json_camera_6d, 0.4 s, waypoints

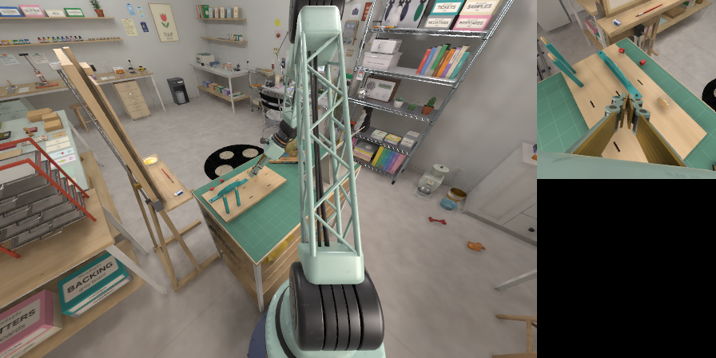R -92 -31 1039, -60 67 44, -3 -57 82, 3. Camera 770, 0 -74 -67
{"arm": {"position": [-0.092, -0.031, 1.039], "rotation": [-0.801, -0.478, -0.359, -0.028, -0.571, 0.821], "gripper": 0.003}}

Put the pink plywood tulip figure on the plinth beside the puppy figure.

{"arm": {"position": [-0.054, -0.052, 1.060], "rotation": [-0.753, -0.658, 0.001, 0.429, -0.490, 0.758], "gripper": 0.000}}
